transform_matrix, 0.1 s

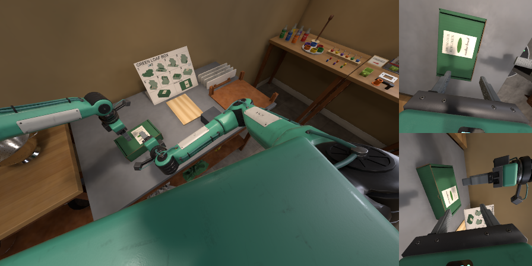R 513 90 203, 87 34 -35, 33 12 94, 70. L 597 186 190, 0 0 -100, -93 -37 0, 70. Base. Head -22 57. Camera 120 -25 758, 50 -21 -84, -38 -93 0
right matrix: -0.359 0.325 0.875 0.513 0.933 0.124 0.337 0.090 0.001 0.938 -0.348 0.203; gripper: 0.070
left matrix: 0.369 -0.929 0.002 0.597 -0.929 -0.369 -0.005 0.186 0.005 0.000 -1.000 0.190; gripper: 0.070
base: 0.000 0.000 0.000
head: -0.387 0.995

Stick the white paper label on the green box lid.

right matrix: -0.359 0.326 0.875 0.513 0.933 0.123 0.337 0.090 0.002 0.937 -0.349 0.202
left matrix: 0.369 -0.929 -0.005 0.591 -0.929 -0.369 -0.002 0.196 0.000 0.006 -1.000 0.200
head: -0.385 0.994
